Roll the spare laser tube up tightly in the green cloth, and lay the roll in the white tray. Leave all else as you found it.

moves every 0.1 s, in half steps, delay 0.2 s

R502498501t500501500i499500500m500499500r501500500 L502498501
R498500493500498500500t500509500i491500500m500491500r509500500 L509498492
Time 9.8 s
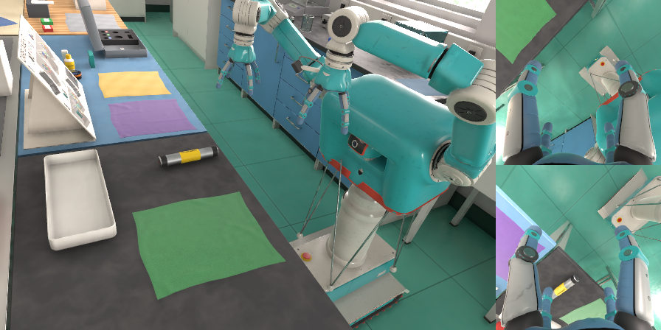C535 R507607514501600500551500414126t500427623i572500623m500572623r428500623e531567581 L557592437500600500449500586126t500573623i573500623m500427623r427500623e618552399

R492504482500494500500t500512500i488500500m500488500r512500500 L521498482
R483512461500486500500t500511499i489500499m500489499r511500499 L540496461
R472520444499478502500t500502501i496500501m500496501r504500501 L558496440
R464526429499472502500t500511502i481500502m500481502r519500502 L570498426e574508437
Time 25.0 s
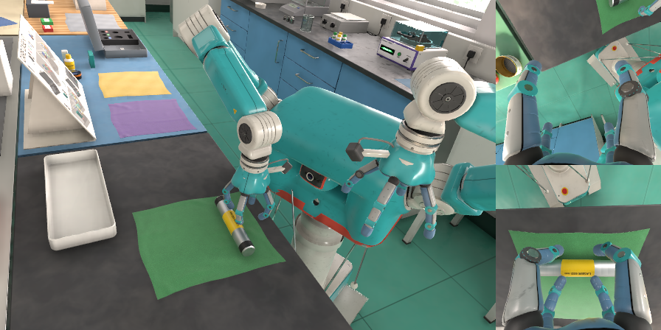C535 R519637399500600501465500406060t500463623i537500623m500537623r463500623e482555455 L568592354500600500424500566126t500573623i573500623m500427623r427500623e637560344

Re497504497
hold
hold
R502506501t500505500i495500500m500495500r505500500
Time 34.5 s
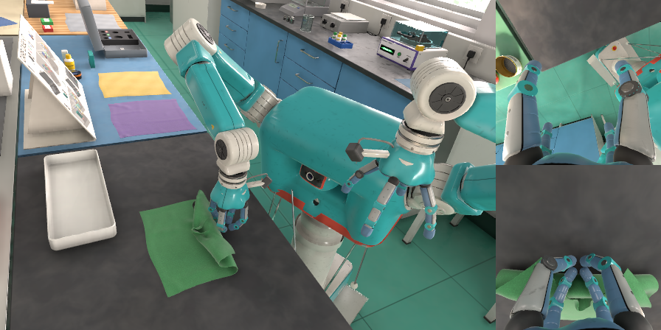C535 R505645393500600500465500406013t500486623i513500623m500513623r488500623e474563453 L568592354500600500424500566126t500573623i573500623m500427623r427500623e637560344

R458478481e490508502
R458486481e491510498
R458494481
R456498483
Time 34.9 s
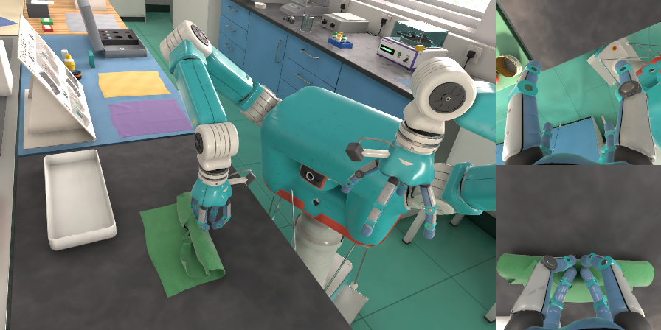C535 R494640388500600500465500406014t500486623i513500623m500513623r487500623e471565454 L568591354500600500424500566126t500573623i573500623m500427623r427500623e637559344

R455502482
R455502482r498500501
R456500480m500502501
R453504480m500501500r499500500
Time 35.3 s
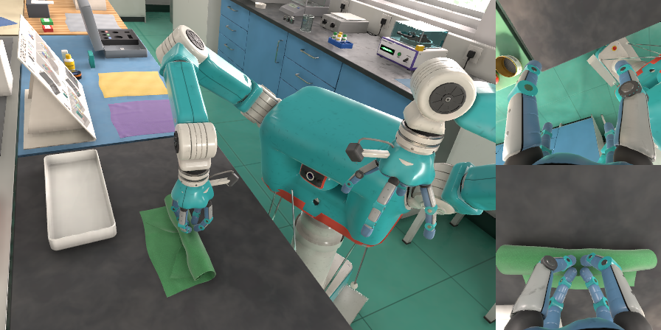C535 R485640384500600500465500406013t500486623i513500623m500513623r487500623e469568453 L568592354500600500424500566126t500573623i573500623m500427623r427500623e637559344

R452508479502500501500e498518487
R453512480e499520483
R458516481e497524479
R465526485i502500501
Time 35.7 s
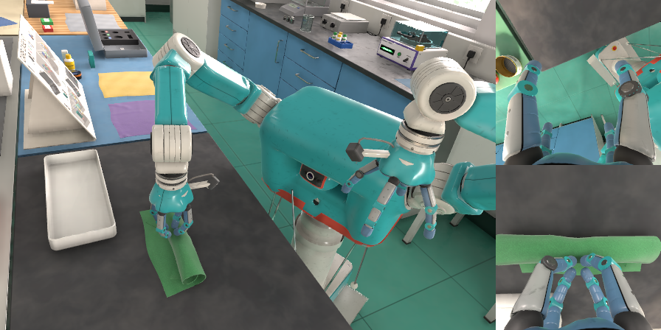C535 R475640380500600500465500406014t500487623i513500623m500514623r486500623e468572451 L568592354500600500424500566126t500573623i573500623m500427623r427500623e637559344

R474530488
R485512492
R494484498i503500501
R500452500
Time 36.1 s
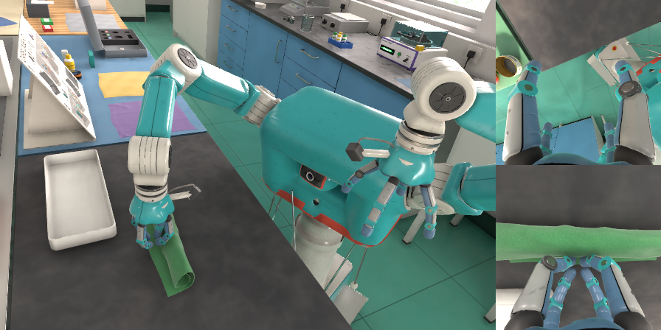C535 R467645376500600500465500406015t500486623i512500623m500514623r486500623e467577447 L568591354500600500424500566126t500573623i573500623m500427623r427500623e637560344

R503438503
R513454506i499500500
R519476509
R515490508e506486505
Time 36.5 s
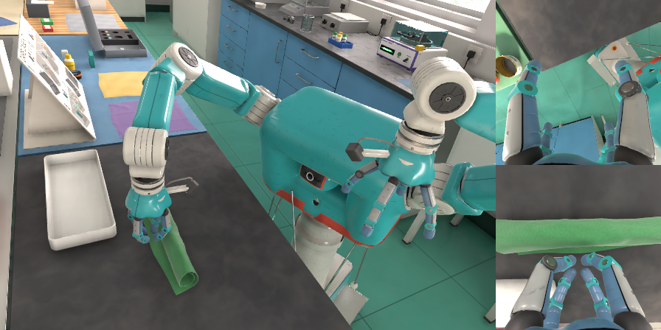C535 R467636376500600500465500406015t500486623i515500624m500514623r486500623e468575448 L568591354500600500424500566126t500573623i573500623m500427623r427500623e637560344

hold
hold
R502498501
R503498503t500496500i504500500m500504500r496500500
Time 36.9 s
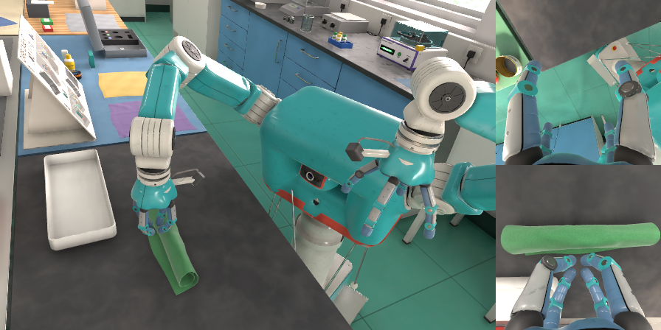C535 R469635377500600500465500406015t500486623i514500624m500514623r486500623e469573449 L568591354500600500424500566126t500573623i573500623m500427623r427500623e637559344

R519496509t500488500i513500500m500512500r488500500
R539496516t500480500i520500500m500520500r480500500
R564498527500498500500t500476500i526500500m500525500r475500500
R583500536t500479500i523500500m500523500r477500500e511470521
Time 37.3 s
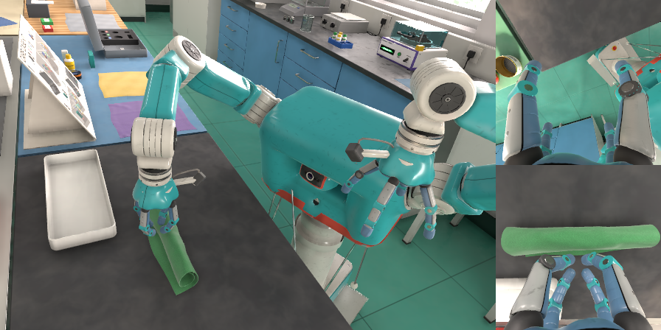C535 R471635378500600500465500406023t500481623i517500623m500518623r482500623e469572450 L568592354500600500424500566126t500573623i573500623m500427623r427500623e637559344

R586512536498498499500e514472515
R576528532
R544546520
R515556508
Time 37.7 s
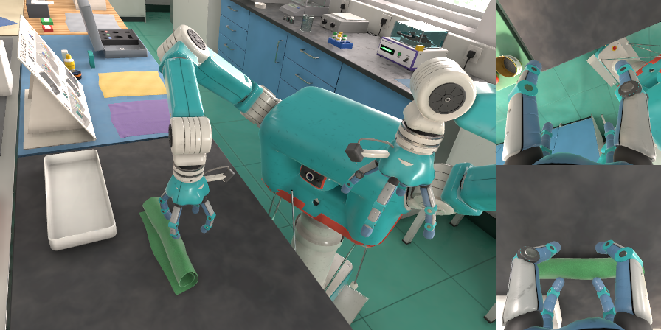C535 R488637385500600500466500406077t500455624i545500624m500545623r455500623e471566454 L568591354500600500424500566126t500573623i573500623m500427623r427500623e637560344

R494538498
R483510493
R474488488
R467478487
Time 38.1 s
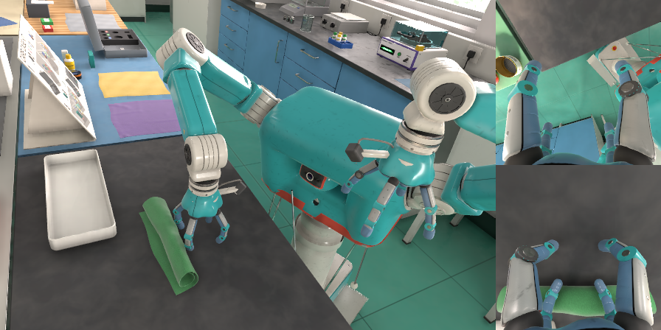C535 R491646386500600500466500406079t500454624i546500624m500546623r454500623e470569452 L568592354500600501424500566126t500573623i573500623m500427623r427500623e637560344

R465474485
R465474485e503500497
R466476484
R466478484
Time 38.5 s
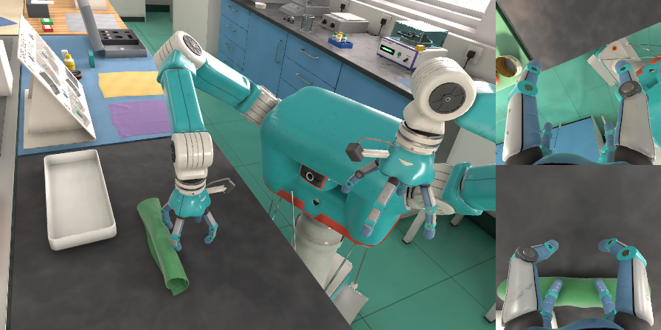C535 R485643383500600500466500406079t500454624i546500624m500546623r454500623e469571452 L568592354500600500424500566126t500573623i573500623m500427623r427500623e637560344

R464482484
R464484484
R465482485502500501500
R468478485
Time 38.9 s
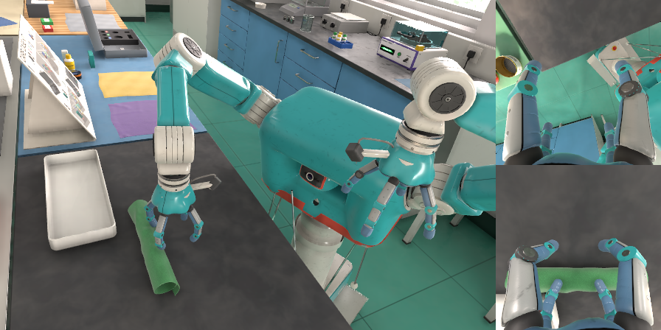C535 R477639379501600500466500406079t500454624i546500624m500547623r454500623e469572450 L568591354500600500424500566126t500573623i573500623m500427623r427500623e637560344

R461482481
R453488480
R461492484
R477494490
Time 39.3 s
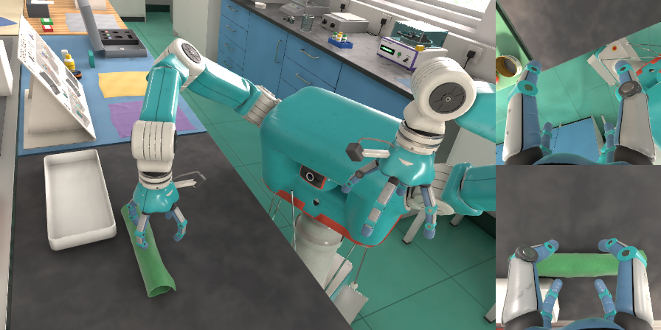C535 R469635376500600500466501406079t500454624i546500624m500547623r454500623e469574448 L568591354500600500424500566126t500573623i573500623m500427623r427500623e637560344

R491496495
hold
R500496500
hold
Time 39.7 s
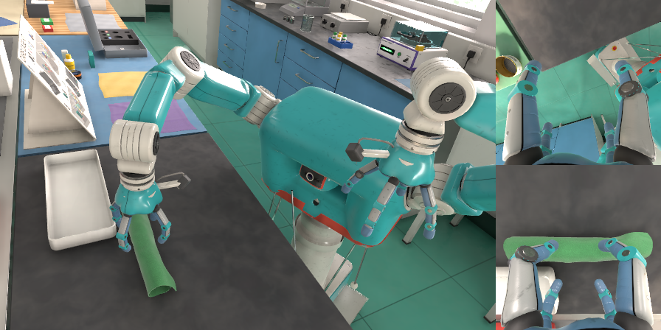C535 R463635373500600500466501406079t500454624i546500624m500547623r454500623e469577445 L568592354500600500424500566126t500573623i573500623m500427623r427500623e637560344

hold
R509506505e502492504
R516516509
R516530509
R512542505
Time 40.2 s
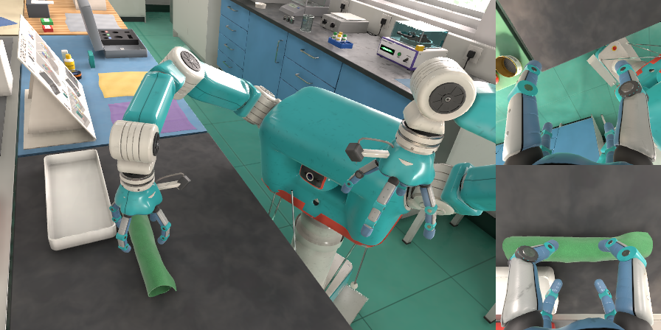C535 R463636373500600500466500406079t500454624i546500624m500547623r454500623e469577445 L568591354500600500424500566126t500573623i573500623m500427623r427500623e637560344

R506540502
R503528503
R502512501
R502502501
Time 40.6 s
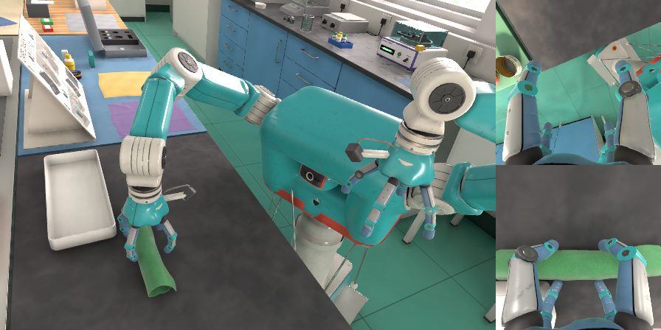C535 R466644374500600501466501406079t500454624i546500624m500547623r454500623e468579446 L568592354500600501424500566126t500573623i573500623m500427623r427500623e637559344

hold
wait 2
Rt500504500i496500500m500496500r504500500
Rt500512500i489500500m500488500r512500500
Ri488500500m500488500r512500500
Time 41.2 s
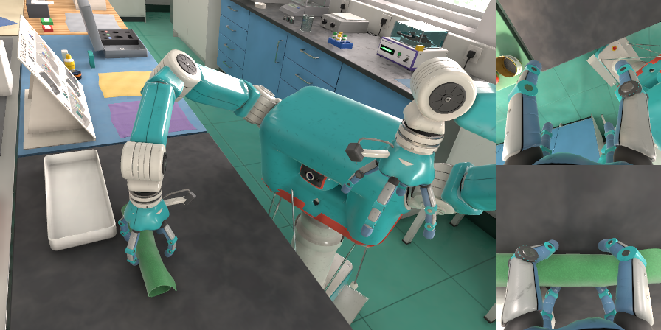C535 R466646374500600500466500406079t500454624i546500624m500547623r454500623e467579445 L568592354500600500424500566126t500573623i573500623m500427623r427500623e637559344

Rt500512500i488500500m500488500r512500500
Rt500513500i487500500m500488500r512500500
Rt500512500i487500500m500488500r512500500
Rt500503499i493500499m500488500r507500500
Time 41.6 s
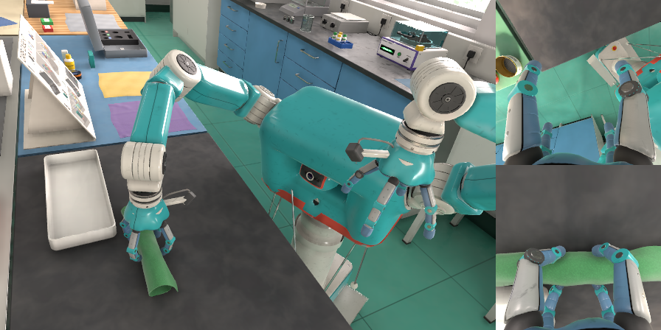C535 R466646374500600500466500406054t500468624i534500624m500534623r465500623e467579445 L568592354500600500424500566126t500573623i573500623m500427623r427500623e637559344

Rt500508497i491500497m500491497r509500497
Rt500516494i481500493m500481493r520500493
Rt500522492i472500489m500473489r528500489
Rt500523491i471500487m500471488r530500488
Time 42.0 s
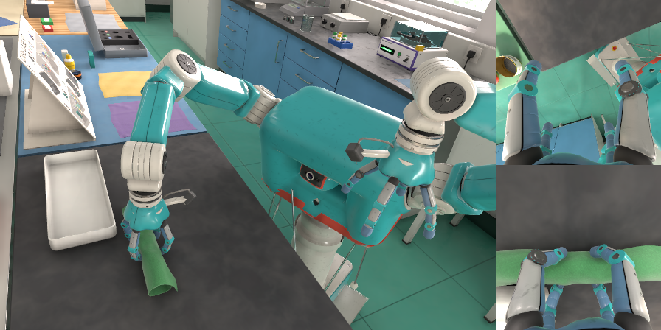C535 R466646374500600500466500406050t500470624i531500624m500533624r466500624e467579445 L568592354500600500424500566126t500573623i573500623m500427623r427500623e637559344

hold
hold
hold
R500486500i473500488
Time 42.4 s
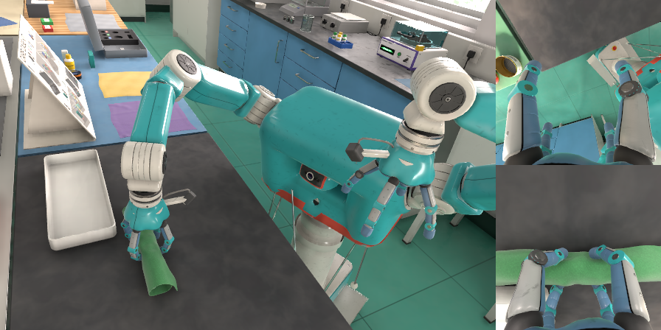C535 R466646374500600500466500406049t500471624i530500624m500533624r466500624e467579445 L568592354500600500424500566126t500573623i573500623m500427623r427500623e637559344

R500470500
R502444501499502502500
R499426504e513470509
R485420514e511468515
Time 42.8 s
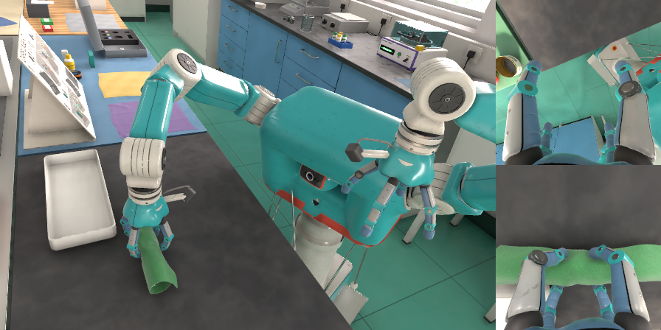C535 R466642374500600501466501406049t500471624i530500624m500533624r466500624e468579446 L568592354500600501424500566126t500573623i573500623m500427623r427500623e637559344

R466430526e499476523
R445454542e481488537
R428478554e470496546
R417492561e465504549
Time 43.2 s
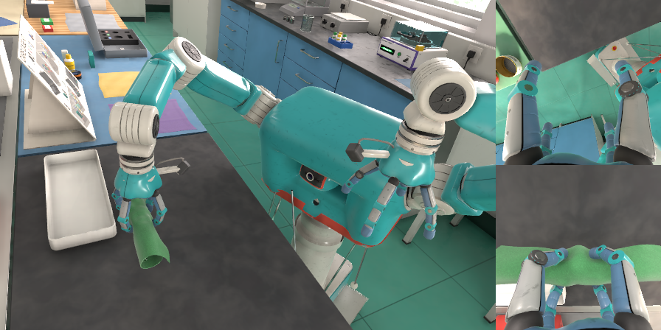C535 R460627378500600500465500406049t500471624i530500624m500533624r466500624e469573449 L568592354500600501424500566126t500573623i573500623m500427623r427500623e637560344

R416494562500498500500e466506548
R418496563e469508545
R418496563502500501500e474510541
R417496561e477514535
